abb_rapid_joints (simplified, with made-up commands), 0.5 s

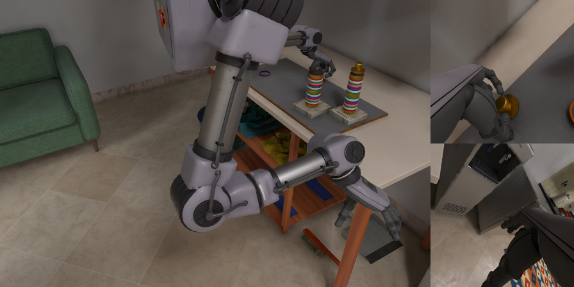R joints -28 12 126 158 72 -147, 299 -288 700, -8 -23 -97, 89 -46 3, 96, tips 15 -12 123, 26 105 124, 5 106 125, -16 106 122, -40 102 103. L joints 27 21 54 29 -47 -16, 598 468 684, 0 0 -100, -100 -1 0, 21, tips 16 -21 108, 23 -71 109, 5 -43 74, -11 -40 66, -27 -38 59. Torso joints 402. Base. Camera -166 -733 1363, 19 78 -59, 96 -27 -4
T_ROB_R: MoveAbsJ [-28.0,11.6,125.9,157.6,72.0,-146.9], v10, fine, tool0;
T_ROB_R: g_MoveTo 96.0;
T_ROB_R: Set_thumb [15.0,-12.1,123.1];
T_ROB_R: Set_index [25.9,105.5,124.4];
T_ROB_R: Set_middle [5.0,106.4,125.3];
T_ROB_R: Set_ring [-16.1,106.3,121.7];
T_ROB_R: Set_little [-39.7,102.1,103.2];
T_ROB_L: MoveAbsJ [27.2,21.3,54.2,28.9,-47.3,-16.3], v10, fine, tool0;
T_ROB_L: g_MoveTo 21.4;
T_ROB_L: Set_thumb [15.6,-21.1,108.2];
T_ROB_L: Set_index [23.1,-71.4,108.9];
T_ROB_L: Set_middle [5.0,-43.5,74.1];
T_ROB_L: Set_ring [-11.3,-39.9,66.2];
T_ROB_L: Set_little [-27.0,-37.6,59.3];
Set_torso [402.2];
Set_base [0.0,0.0,0.0];

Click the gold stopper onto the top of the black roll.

T_ROB_R: MoveAbsJ [-28.0,11.6,125.9,157.6,72.0,-146.8], v10, fine, tool0;
T_ROB_R: Set_thumb [15.0,-12.0,123.1];
T_ROB_R: Set_index [25.9,105.4,124.4];
T_ROB_R: Set_middle [5.0,106.3,125.3];
T_ROB_R: Set_ring [-16.1,106.2,121.8];
T_ROB_R: Set_little [-39.7,102.0,103.2];
T_ROB_L: MoveAbsJ [27.6,20.9,52.3,29.0,-45.8,-17.2], v20, fine, tool0;
T_ROB_L: g_MoveTo 17.1;
T_ROB_L: Set_thumb [15.5,-23.0,108.8];
T_ROB_L: Set_index [22.8,-70.1,109.5];
T_ROB_L: Set_middle [5.0,-43.3,74.4];
T_ROB_L: Set_ring [-11.3,-39.9,66.0];
T_ROB_L: Set_little [-27.0,-38.0,60.0];
Set_base [0.0,-0.2,0.0];
